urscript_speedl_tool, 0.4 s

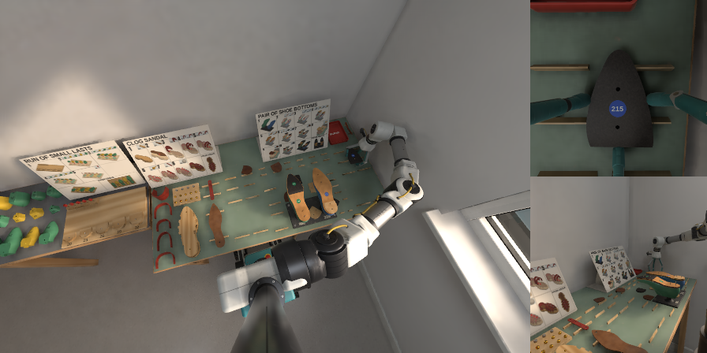R 537 1061 597, -2 100 6, 96 3 -27, 75, tips 0 -44 199, 38 22 199, -38 22 199. Base. Camera 1879, -1 91 40, 100 1 0

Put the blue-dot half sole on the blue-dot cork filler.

speedl(in_tool([-0.007, -0.014, -0.114, 0.00, 0.00, 0.00]), a=5)
rq_move(167)
set_thumb([0.000, 0.000, 0.000])
set_index([0.000, 0.000, 0.000])
set_middle([0.000, 0.000, 0.000])
set_base([0.000, 0.000, 0.000])
